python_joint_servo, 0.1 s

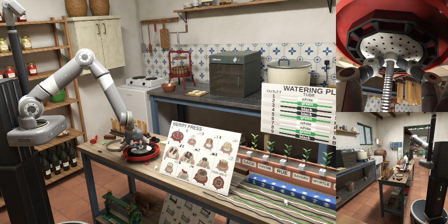R joints -36 51 -26 111 77 54 107, 561 257 66, 9 52 -85, -100 6 -7, 23, tips 0 -28 177, 30 127 155, 0 19 176, -30 127 155. Torso joints 837. Base. Camera 1025 -1343 799, -16 94 -30, 99 14 -8
arm.servo_j([-0.620, 0.898, -0.455, 1.945, 1.337, 0.946, 1.874])
arm.gripper.move(0.023)
arm.move_thumb(0.000, -0.028, 0.177)
arm.move_index(0.030, 0.127, 0.155)
arm.move_middle(0.000, 0.019, 0.176)
arm.move_ring(-0.030, 0.127, 0.155)
torso.move(0.837)
base.move(0.000, 0.000, 0.000)

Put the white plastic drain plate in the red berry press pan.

arm.servo_j([-0.621, 0.898, -0.456, 1.946, 1.337, 0.946, 1.876])
arm.gripper.move(0.028)
arm.move_thumb(0.000, -0.031, 0.178)
arm.move_middle(0.000, 0.022, 0.176)
